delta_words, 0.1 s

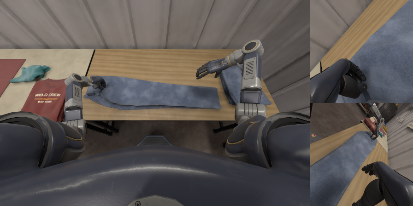R 338 544 428, 0 99 15, -100 1 -3, 96, tips 15 -12 123, 21 106 124, 4 106 126, -13 107 122, -28 104 102. L -412 698 448, -2 100 -4, -34 -4 -94, 6, tips 15 -36 124, 21 -57 125, 4 -57 125, -13 -58 121, -28 -60 109. Base. Head 0 66. Camera 1537, 0 91 41, 100 0 0

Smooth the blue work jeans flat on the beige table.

R right 0 tipaway 0t500500500i500499500m500500500r500500500l500500500 L down 5 near 1 tipaway 0 open 3t499500500i499497501m500497502l500500500 B500500500
